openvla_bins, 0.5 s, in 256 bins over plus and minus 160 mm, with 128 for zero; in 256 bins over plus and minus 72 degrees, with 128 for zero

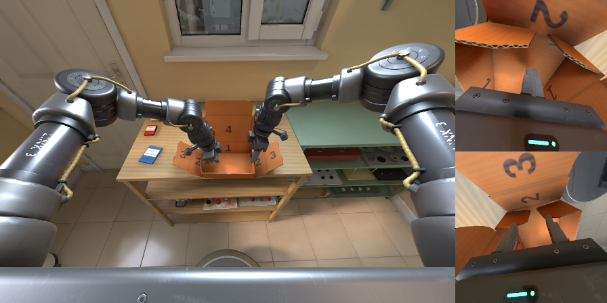R 112 6 671, -14 64 76, 0 77 -64, 57. L -49 39 708, 23 51 83, -6 -84 54, 0. Base. Head 0 50. Camera 602, 0 -64 -77

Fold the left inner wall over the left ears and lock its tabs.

128 127 130 133 128 128 124 80 105 76 154 147 165 35 128 128 128 128 128
